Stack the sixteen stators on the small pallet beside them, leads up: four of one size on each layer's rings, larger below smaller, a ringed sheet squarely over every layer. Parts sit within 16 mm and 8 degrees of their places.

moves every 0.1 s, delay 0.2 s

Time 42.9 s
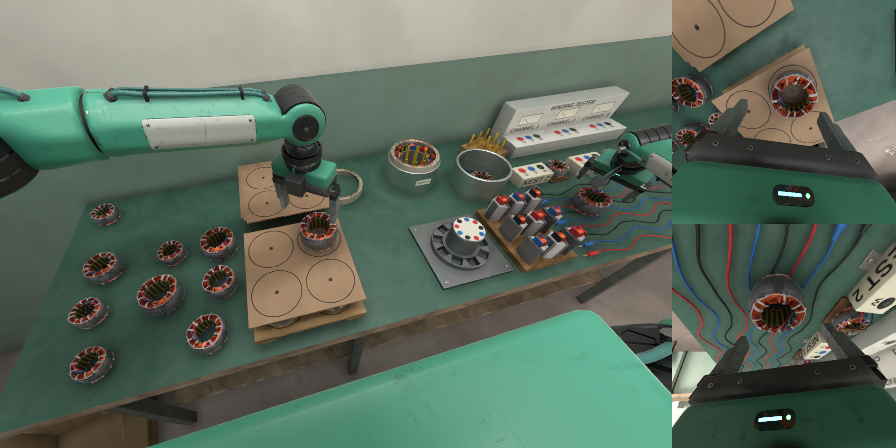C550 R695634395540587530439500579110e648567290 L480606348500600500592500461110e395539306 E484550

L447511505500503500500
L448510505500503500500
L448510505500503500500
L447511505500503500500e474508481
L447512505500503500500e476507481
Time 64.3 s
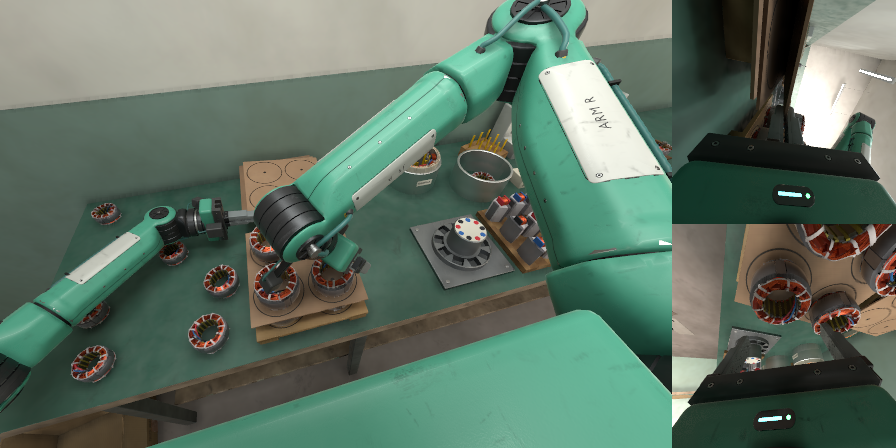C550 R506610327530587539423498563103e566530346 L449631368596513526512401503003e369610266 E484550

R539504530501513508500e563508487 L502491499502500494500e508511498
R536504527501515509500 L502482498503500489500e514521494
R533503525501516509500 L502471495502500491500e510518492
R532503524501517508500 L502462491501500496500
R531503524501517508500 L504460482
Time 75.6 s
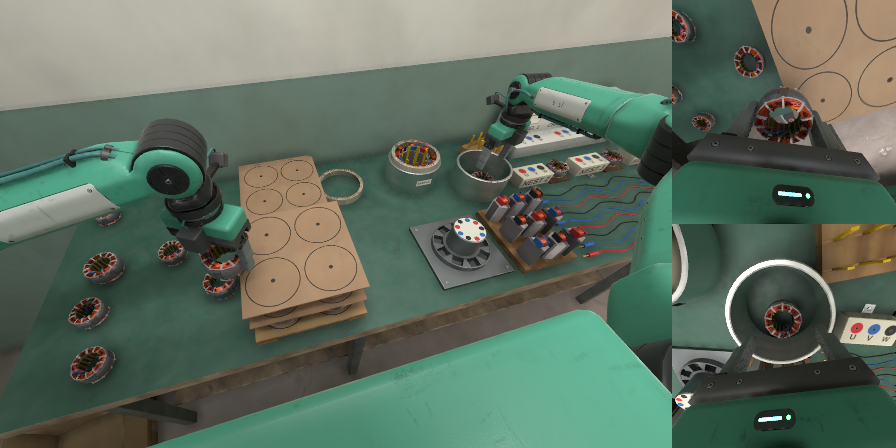C550 R619629417501600500587499550090e623553326 L453602317500600499597500474074e366563288 E484550

L539500533e541501529
L539500532e541498526
L538502531e541501523
L535501530e541501520
L530503526e534500515
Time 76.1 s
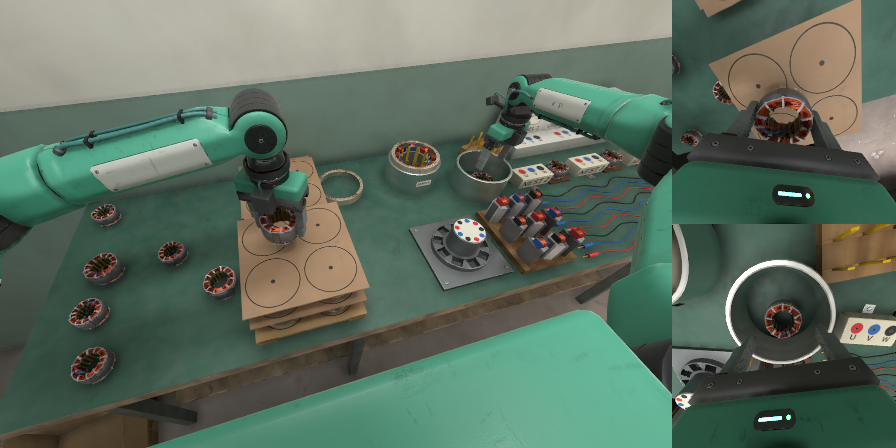C550 R618629417501600500587499550090e623553325 L477602337500600499597500474074e393559307 E484550

L520510517
L510513509
L503508503
hold
L499498499
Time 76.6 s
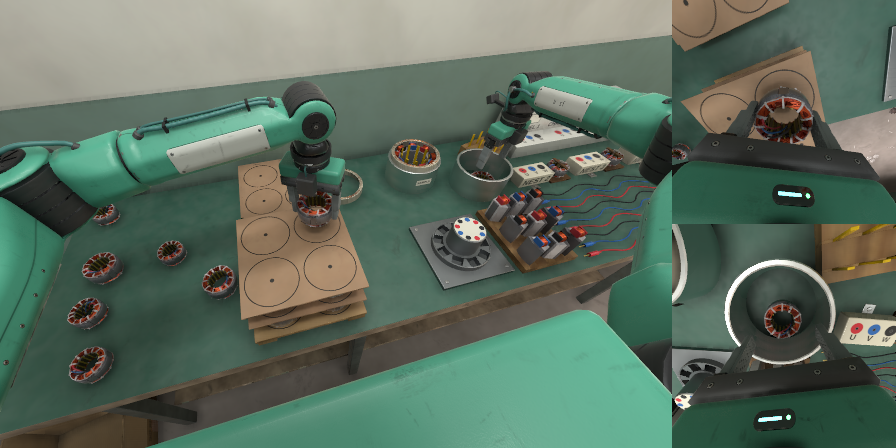C550 R618628417501600500587499550090e623553325 L489606347500600499597500474074e403560311 E484550

hold
R499501498 L499499499
R499509497500500501500 L499504498
R500519496 L499510497
R500528496 L499511497
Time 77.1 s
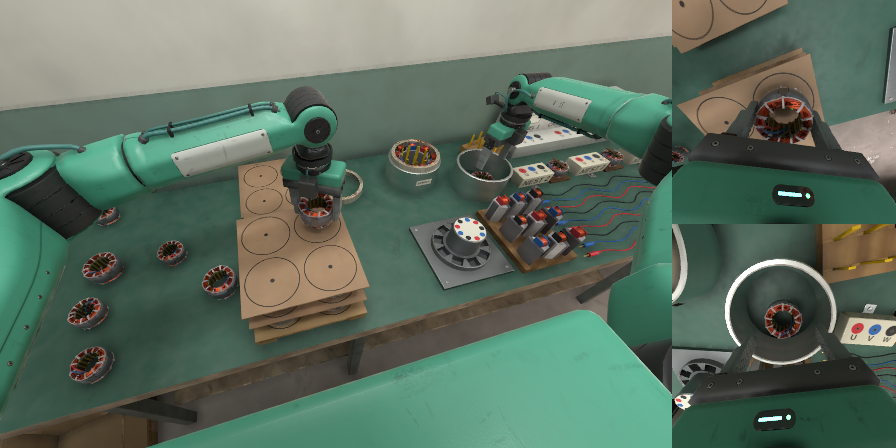C550 R618629417501600500587500550090e623553325 L489608347500600500597500474074e403561311 E484550

R499533497 L499507498
R499530498 L499502498
R500524498 L499502498501500500518
R499515498
R499507499
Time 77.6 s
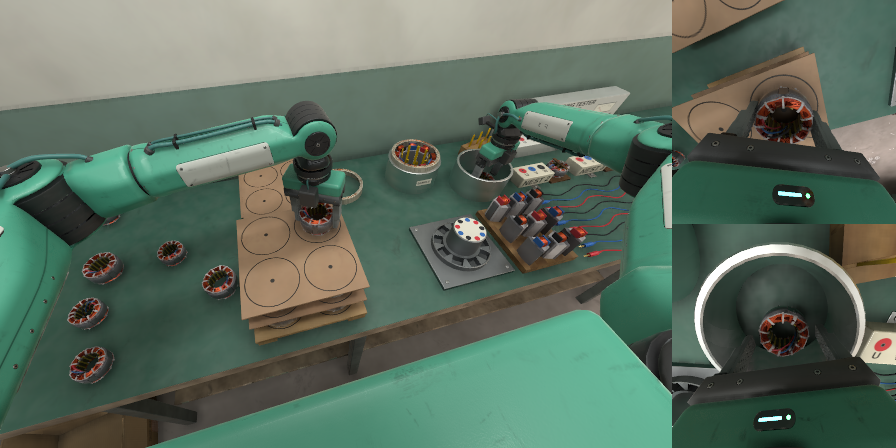C550 R618645416500600499587500550090e621560326 L489613347500600500597500474074e403564311 E484550

R499502499 L500499499
hold
hold
R500498498500500500460
R500498498500500500460
R499498499500500500460
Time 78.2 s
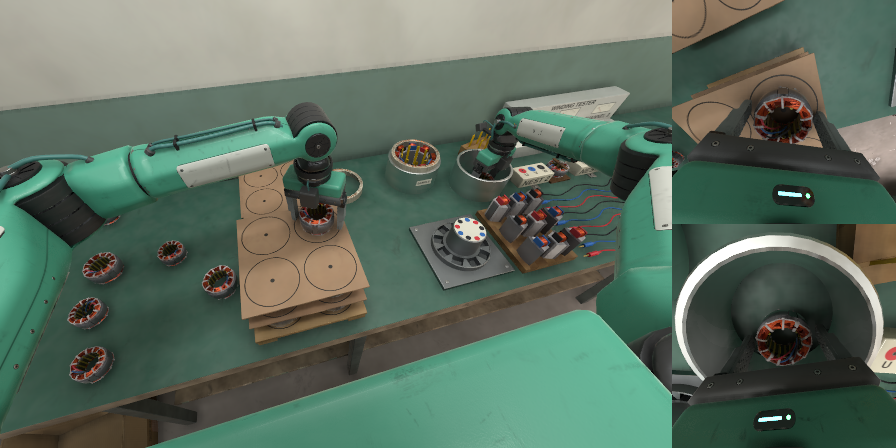C550 R618649416500600500587500550090e620562328 L489613347500600500597500474092e403564311 E484550

R499498499500500500460
R499495499500500500490 L499496499
R499483499500500500490 L499482499
R500467498501500500490 L499465499
R499452498 L498456497
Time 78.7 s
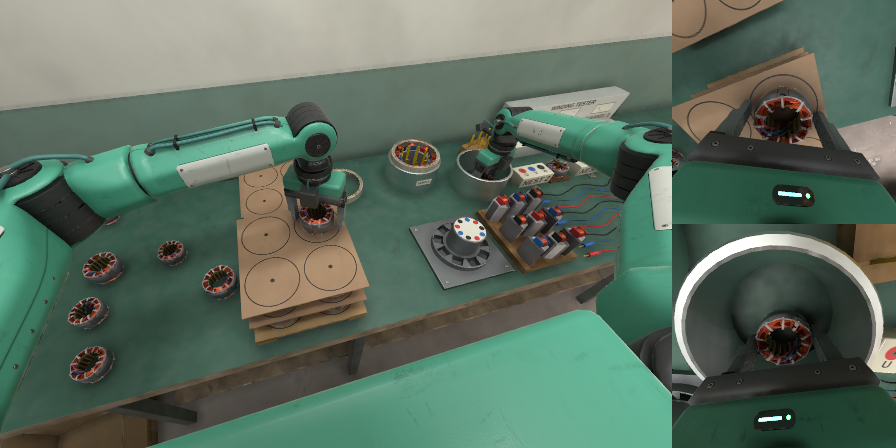C550 R618649416500600499587501550075e620561327 L489612347500600500597500474092e403563311 E484550

R498443497 L495458496
R494446494 L484471497
R487453489 L471484498500500500506e479490491
R476465480 L458499496501501499500e466499485
R465474472 L450509495502501499500e457509479
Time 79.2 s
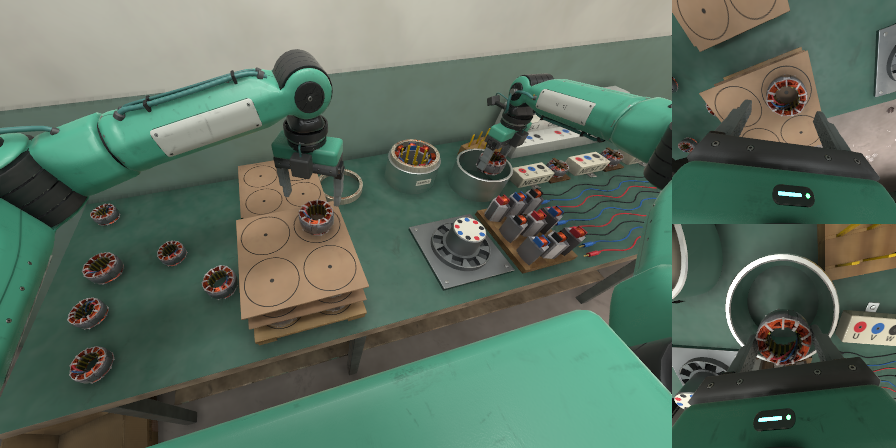C550 R617626415500600500587500550075e625553323 L486594347500600501597500474092e401555310 E484550

R460483466499500500500 L447514494503501499500e455511475
R458489465e509494489 L447515495504501499500
R458492464e507494491 L448516496504502498500
R457491465 L448516496504502498500
R457492465 L447515495504502499500
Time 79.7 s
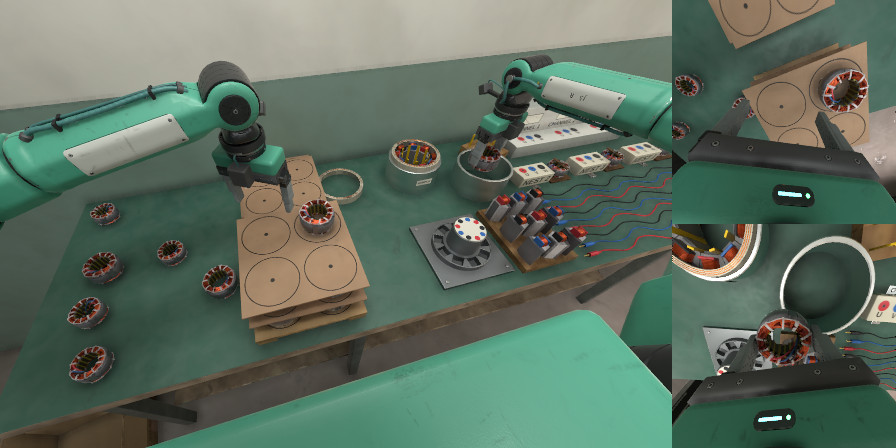C550 R600615401500600500587500550075e633547314 L460598345502600505596500472098e378557298 E484550

R457492465 L447514495504502499500
R458492464 L448515495505501498500
R458491464 L448515495505501498500
R457491465e494493507 L447515496505502499500e474506460
R457492465e491492510 L448515496504502499500e476504459
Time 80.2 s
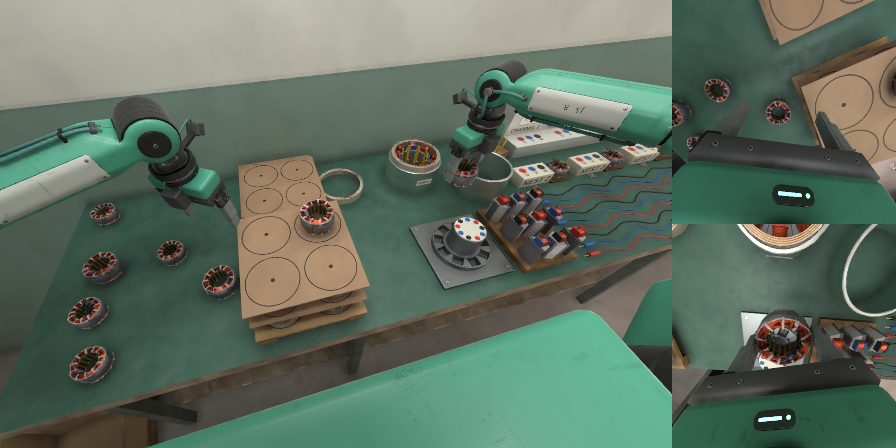C550 R577612383500600500587500550075e636546311 L432607344506599513595498469098e357564277 E484550

R457492465e489493512 L448515496504501499500e480504461
R457492465e488493513 L448515495505501499500
R458491465e484493516 L448515495505502499500
R457491465e482492518 L448515496505502498500
R458492465e478490520 L448514496505501498500
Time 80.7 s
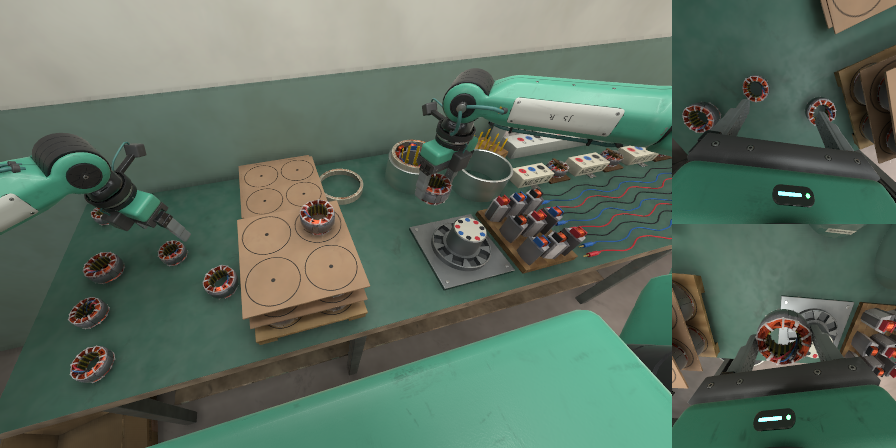C550 R555608365500600500587500550075e633543315 L403616342509597521594499466098e345567254 E484550

R458492465e475488521 L448515496504501499500
R458492465e470489523 L448515496504502499500
R459492466e467487523 L449515495504501499500
R459492465499500500500 L452515495503500500500
R459492465 L457516496502501500500
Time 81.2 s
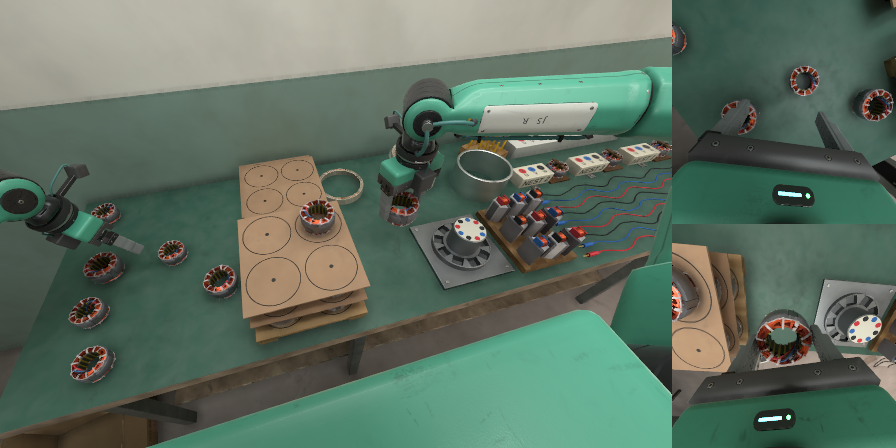C550 R531605346500600501587500550075e621538326 L374625341513595529593499462098e340568236 E484550

R459492466 L470518497
R460493466e454486520 L484518498
R463494469 L494512498
R469497473
R479505481
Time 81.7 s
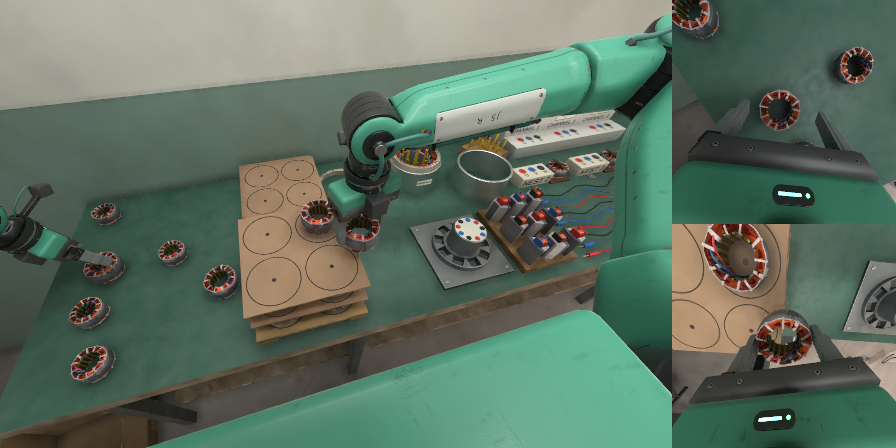C550 R507602326500600500587500550075e595529339 L355635339514594531592500461098e339570230 E484550

R488511489
R496508495
hold
hold
hold
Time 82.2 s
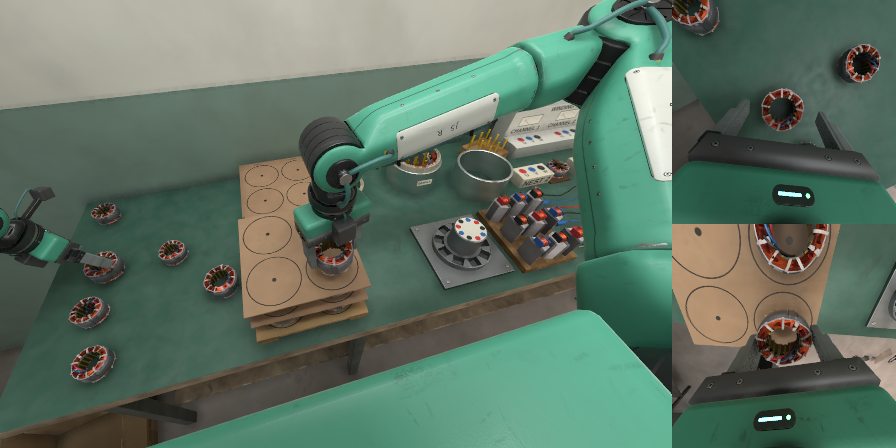C550 R498605319500600500587501550075e586530343 L355636339513594532592500461098e339570230 E484550

hold
hold
R502498500 L502498500
L503498500
hold
hold
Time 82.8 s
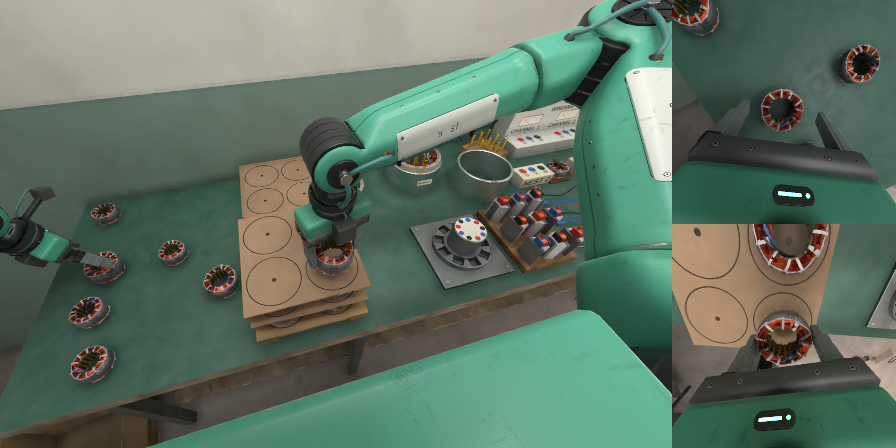C550 R498605320500600500587501550075e586530343 L355635340513594532592500461098e339570230 E484550

R501498499
hold
R501502500 L501504499
R499508500501500500500 L500515500500499500500
R498511500 L500523500
R499509500 L501526500
R500505499500500500500 L501522499
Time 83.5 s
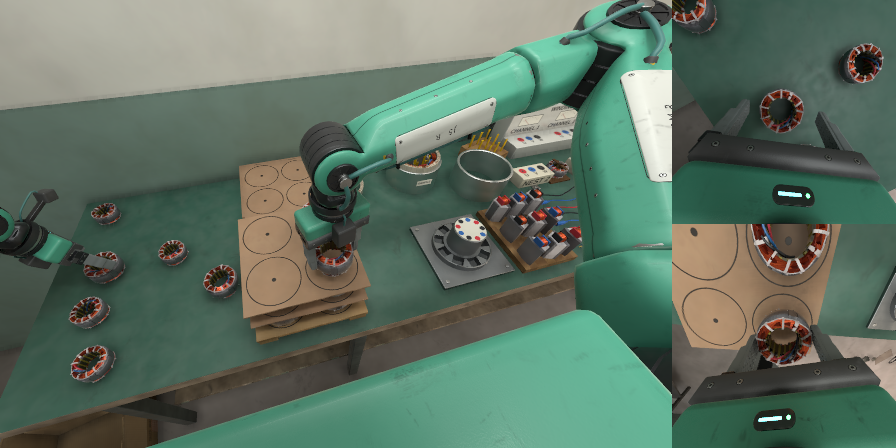C550 R497608320500600500587500550075e584532344 L354640340513594532593500462098e340572231 E484550

R501501499 L501512499
L501505499
R502498499
hold
hold
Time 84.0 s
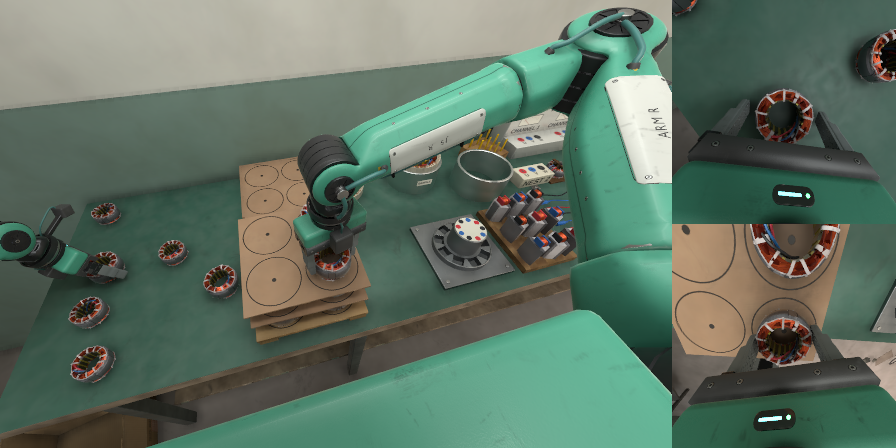C550 R497611320500600500587500550075e584533344 L355649340513594532593500462098e340574232 E484550

R501499499500500500517 L501498500500500501460
L501498499500500501460
L501499499500500500460
L501499499500500500490
R501491499 L504492499500500500490
